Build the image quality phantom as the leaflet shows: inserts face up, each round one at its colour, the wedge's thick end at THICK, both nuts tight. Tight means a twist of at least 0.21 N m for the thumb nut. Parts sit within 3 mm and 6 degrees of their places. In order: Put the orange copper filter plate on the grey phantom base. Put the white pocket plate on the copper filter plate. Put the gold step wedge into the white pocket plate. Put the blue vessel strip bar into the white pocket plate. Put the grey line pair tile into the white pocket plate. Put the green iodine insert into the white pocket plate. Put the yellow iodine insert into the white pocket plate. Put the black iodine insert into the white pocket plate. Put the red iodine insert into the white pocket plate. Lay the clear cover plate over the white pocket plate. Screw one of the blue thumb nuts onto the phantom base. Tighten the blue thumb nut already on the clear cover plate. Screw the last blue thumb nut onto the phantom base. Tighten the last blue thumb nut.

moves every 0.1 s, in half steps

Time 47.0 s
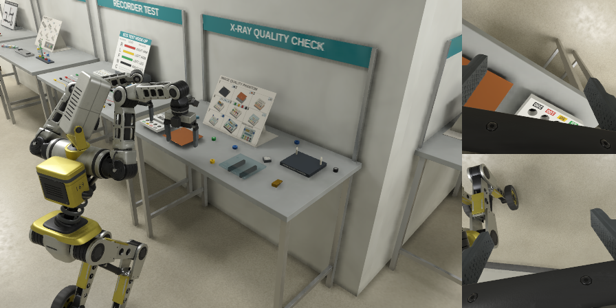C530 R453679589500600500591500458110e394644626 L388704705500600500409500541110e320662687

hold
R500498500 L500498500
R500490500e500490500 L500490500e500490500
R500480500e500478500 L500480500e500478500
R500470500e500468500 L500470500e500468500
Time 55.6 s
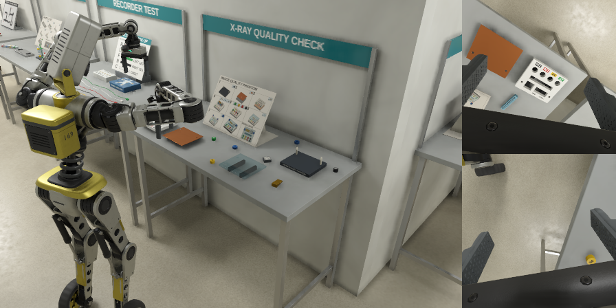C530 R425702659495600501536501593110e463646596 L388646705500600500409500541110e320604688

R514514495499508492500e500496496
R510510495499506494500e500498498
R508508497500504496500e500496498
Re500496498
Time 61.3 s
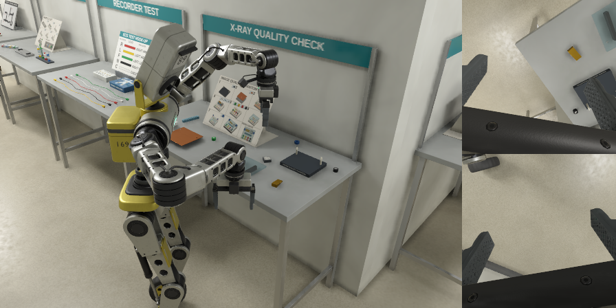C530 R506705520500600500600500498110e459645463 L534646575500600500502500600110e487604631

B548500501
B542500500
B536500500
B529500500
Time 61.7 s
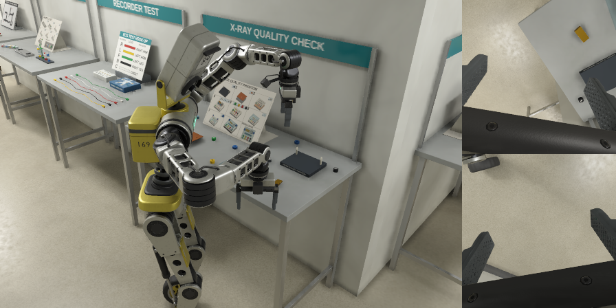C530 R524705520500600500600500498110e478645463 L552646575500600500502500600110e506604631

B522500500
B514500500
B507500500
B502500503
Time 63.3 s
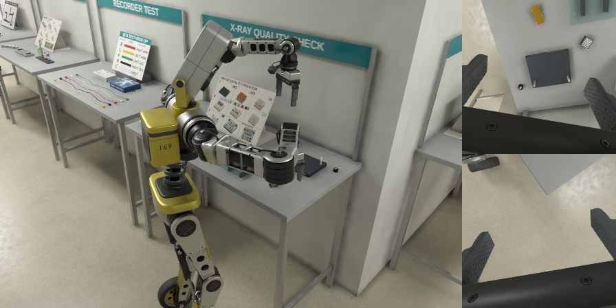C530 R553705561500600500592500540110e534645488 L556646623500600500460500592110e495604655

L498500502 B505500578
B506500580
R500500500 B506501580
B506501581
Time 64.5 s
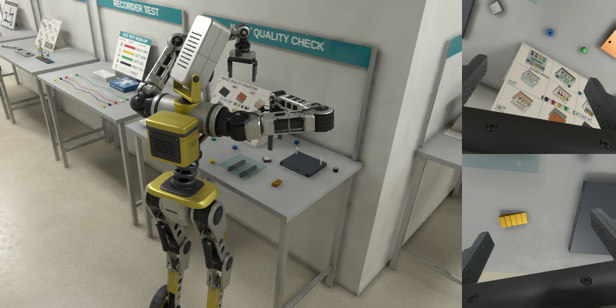C530 R550705639500600500544500590110e583645572 L512646688500600500411500545110e445604673

B504500552
B503500545
B502500538
R502500498 B502500531
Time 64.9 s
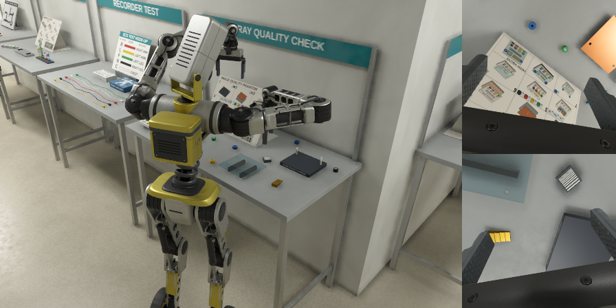C530 R544705652500600500533500594110e585645592 L501646696500600500406500533110e434604672

L502500498 B502500524
B502500517
R500500498 B501500509
hold
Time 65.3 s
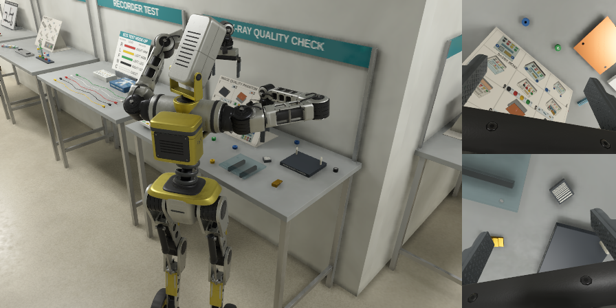C530 R541705657500600500528500596110e585645600 L496646699500600500404500528110e430604671

R502500498500502500500 L502498498
hold
hold
hold
hold
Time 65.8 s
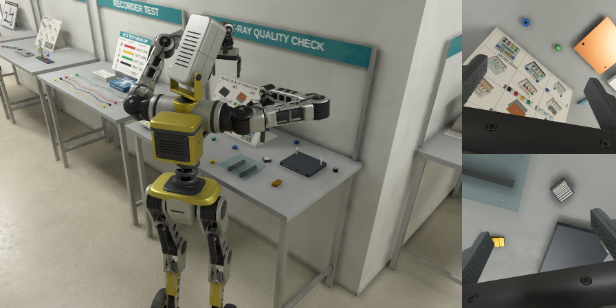C530 R542705657500600500529500596110e585645599 L496646698500600500404500528110e430604671

Le497512512
Le496524524
Le498528526
Le500530526
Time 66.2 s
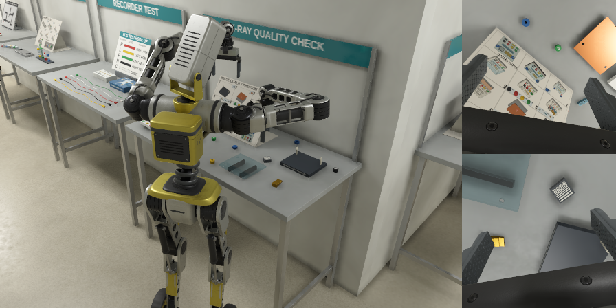C530 R542705657500600500529500596110e585645599 L496646698500600500404500528110e430608675

Le502532526
Le504532522
Le506532520
Le508532517
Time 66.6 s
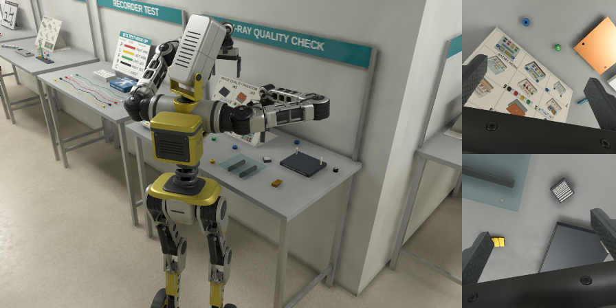C530 R542705657500600500529500596110e585645599 L496646698500600500404500528110e430615680

hold
hold
R494500503500498500460 L496502500500496500460
R468504521504490502460 L473516514498476496460e459498516
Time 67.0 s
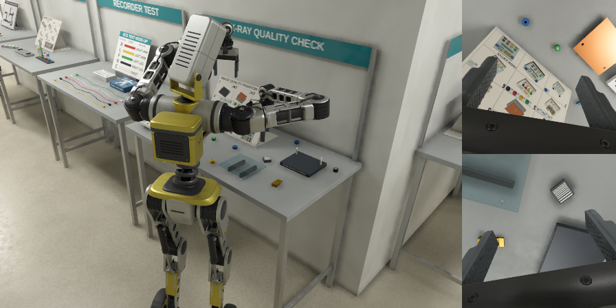C530 R540705657499600501527500596084e585645600 L495647698500600500403500525075e430618682

R435508542510480503460 L445534533493454493460e420506529
R405510558514472505475 L418550549491434489475e393522537
R387512568519466506500 L406562554487422487500e380534534
R384514570520464504500 L406568552483418487500
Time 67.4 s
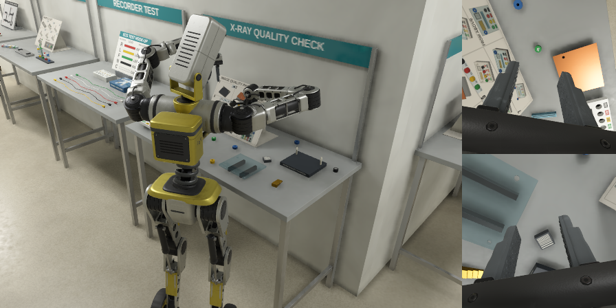C530 R519708671495599512505489599045e580643618 L477659709511599495404509472045e409622689

R384514570520464504500 L408572552481416490500
R382516572522464504500e434502600 L408576552479416492500
R382518572522464502500e426504595 L410578550477418494500
R384520572524466500500e419512587 L414582548475418494500e421558495
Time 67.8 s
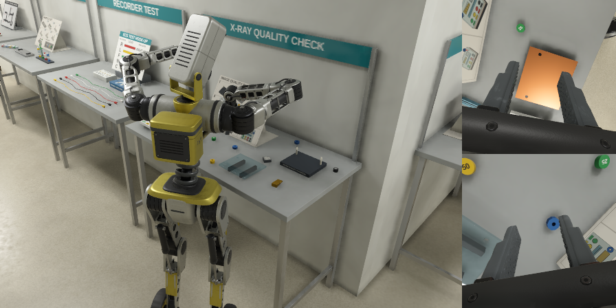C530 R493712686488596525478473594045e565643641 L457676720522597489441504419045e385632690

R384522572524466500500e414520578 L418586547472420496500e431558490
R386526572524466498500e411520568 L422590547470420497500
R388530570526466496500 L426594545468420497500
R388536570526466494500 L427598540466422499500
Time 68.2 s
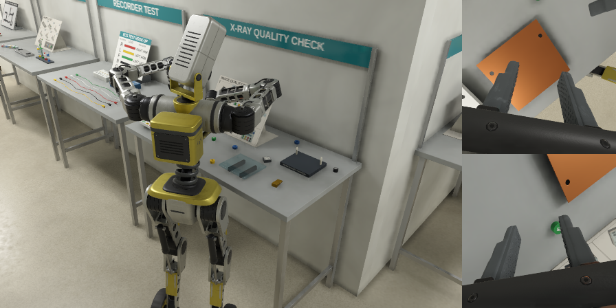C530 R467718702482591538454459579045e545648657 L439696730534593483499482402045e372645688

R393540567526468494500 L431602538464424501500
R414540556522474496500e420532527 L439606535462424501500
R441534539518480496500 L447608533460428501500
R470520523 L458590524466440503500
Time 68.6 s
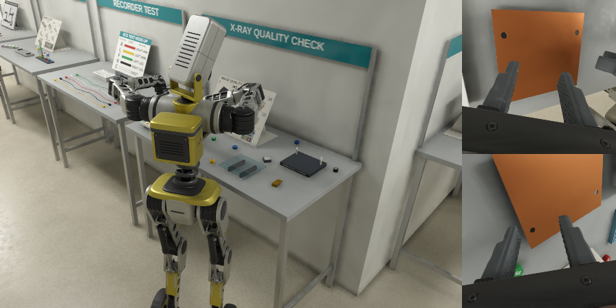C530 R450726712478586546440451563045e527655663 L426720738544587478550455426045e369656687

R493506509504498500500 L473568516476458502500
L487536507488478501500
L496512502
hold
L500500500500500500500
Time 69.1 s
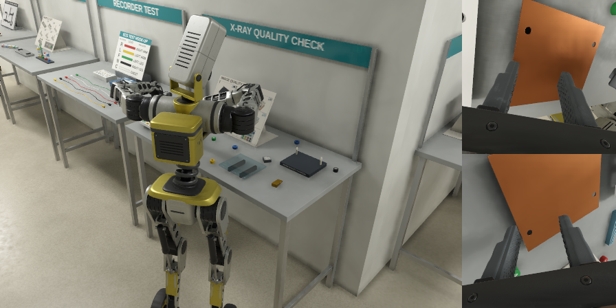C530 R450726712478585547440450562045e526656663 L423727739547585477560450438045e371661687

hold
R500504500 L500502500
R502526500 L504522500
R502546500 L506542501
R500548502 L506548499e519514508
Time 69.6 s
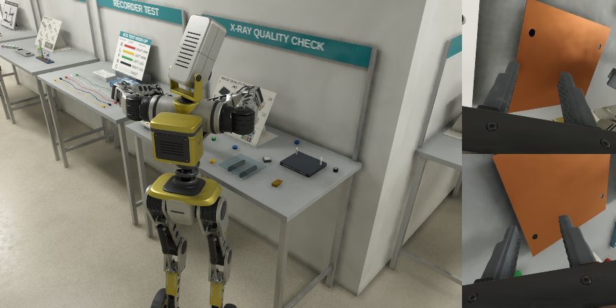C530 R450732712478585547440450562045e525659663 L424731739547585477560450438045e373664688

R498540504 L504540498e512512503
R494526504 L504526496
R494516504 L505514494
R493506507 L507506493
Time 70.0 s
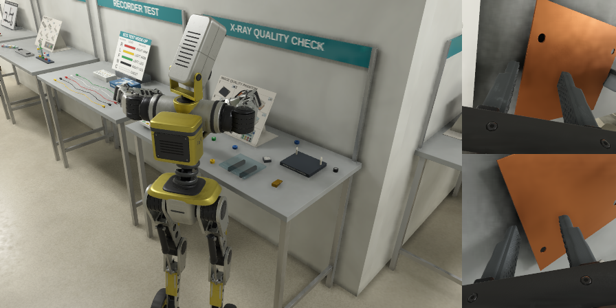C530 R449738713478585547440450562045e523664663 L425738738547585477560450438045e374666688

R493502509 L507502491
R493500507 L507500491
R496498504
R498498502 L504498498
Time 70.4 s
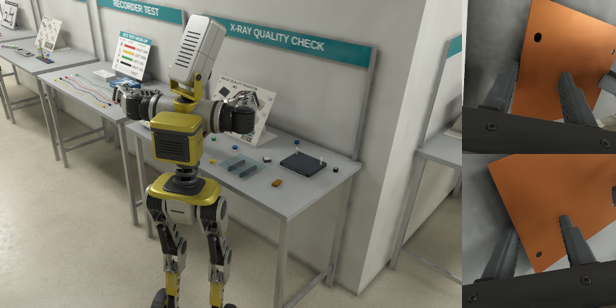C530 R448739715478586547440450562045e521664663 L426738737547585477561450438046e373666688

hold
R498498502
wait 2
R498494502 L504494498
R498488502 L504488498
R498476502 L502478498
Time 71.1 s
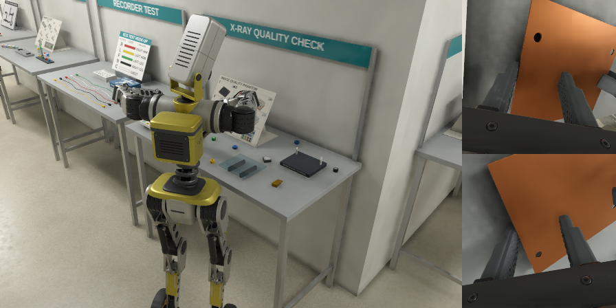C530 R448738715478586547440450563046e522664663 L426737737547585477561450438046e373665688

R500466500 L504466496
R505460494e514472501 L509460489
R515458487502498500500e526464498 L518458480500500500500
R532458473502492500500 L529460461498492500500
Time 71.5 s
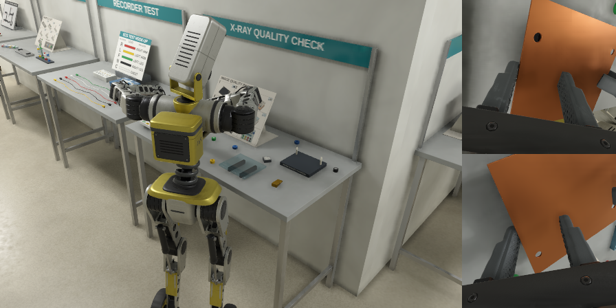C530 R449730713478586547439450562046e525658663 L428730735547586478561451438046e370661687

R549460460500484502500 L541462442498484498500
R560468449500480502500 L550466429500482498500
R565474444502478500500e585468467 L556472423500480498500e477488488
R567480442502478500500e583470461 L557482419498478498500e474482482
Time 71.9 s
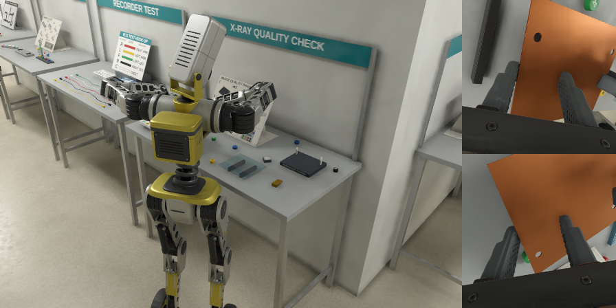C530 R462724702472585544431450553046e542651658 L438723721549586484569451447046e361656682

R565486440500478502500e584476453 L557488419498478498500
R565490442500478502500e576480449 L557490419500480498500
R565494442500478500500e575482443 L557494417500480498500
R565494442500478500500e571484438 L559494419500480498500
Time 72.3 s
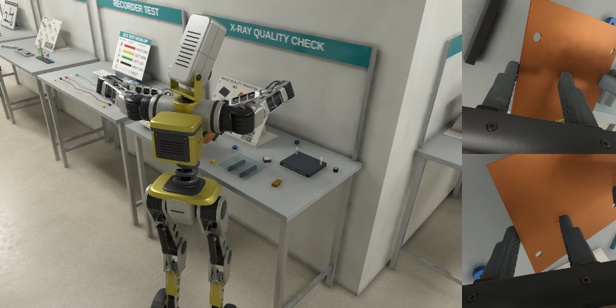C530 R477722689465586538423450541046e559647647 L450721704551586493577451459046e359652680

R563496440500478502500e566484432 L559498419498480498500
R558498447500480502500e555484435 L556500425498480498500
R550498452500482502500e547486438 L551500433500482498500
R539498463500484502500 L542500448500486498500
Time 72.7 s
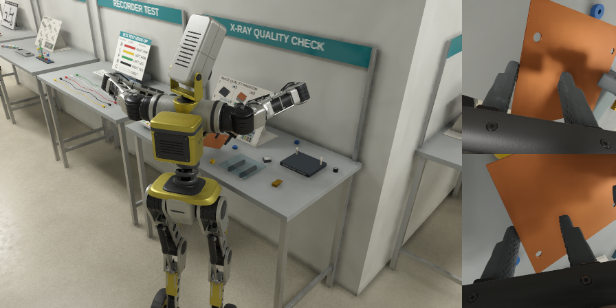C530 R491722677460586532418450530046e572644633 L461721687552586501582450472046e365650684

R528498474502488502500e526504458 L531500461500492498500
R513498487e516508475 L518498480500496498500
R502498496e505506492
hold
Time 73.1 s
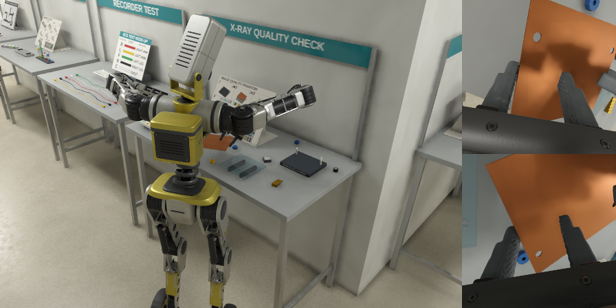C530 R495722673458585530417450525046e576644627 L465721682552585503583450476046e369651686

hold
hold
B500500498
B501500496
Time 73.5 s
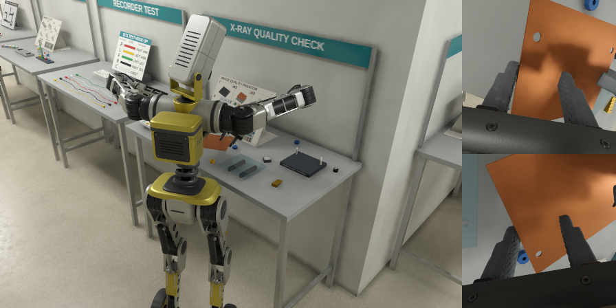C530 R495722673458585531417450525046e576644626 L466721682552585503583450475046e369651687

B501500494
B502500492
B502500489
B503500487
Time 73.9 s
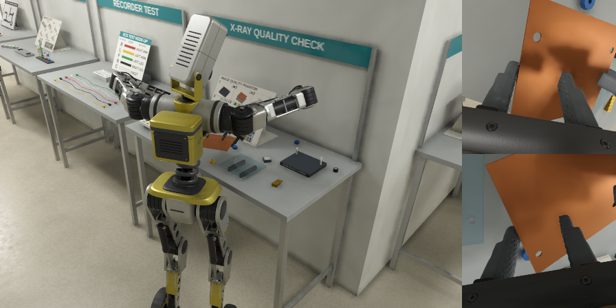C530 R498722673459585532418450528046e577644624 L468721683552585501582450473046e371651689

B503500486
B503500485
B503500484
B503500483
